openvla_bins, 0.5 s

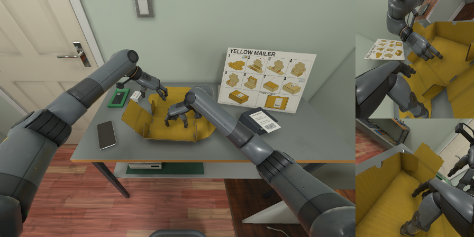R -11 27 713, -3 68 74, -98 -15 11, 52, tips 19 -5 123, 27 84 126, 6 44 74, -13 40 65. L -122 -113 725, 1 47 88, -100 -6 4, 95, tips 17 7 123, 29 -104 124, 6 -105 125, -13 -40 67. Base. Head 0 47. Camera 556, 0 -69 -73

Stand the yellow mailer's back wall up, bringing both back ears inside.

128 128 128 128 128 128 139 128 128 128 128 128 128 128 128 128 128 128 128 128 140 140 128 128 128 202 128 124 128 128 133 128 128 133 128 128 128 128 128 128 128 128 128
